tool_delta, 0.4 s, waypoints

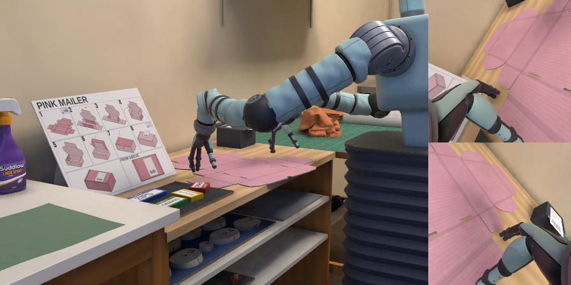R 243 394 1960, 23 96 -15, -80 27 54, 81, tips 13 -10 104, 18 88 104, 3 89 106. L -29 394 1675, 16 96 -21, 57 -27 -78, 81, tips 12 10 103, 18 -88 105, 3 -89 105. Base. Camera 1196, 0 19 98, 100 0 0

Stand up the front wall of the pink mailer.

R501505518498500500500t500500500i500500500m500500500 L501495519501500500500t500499500i500499500m500500500 B500500500
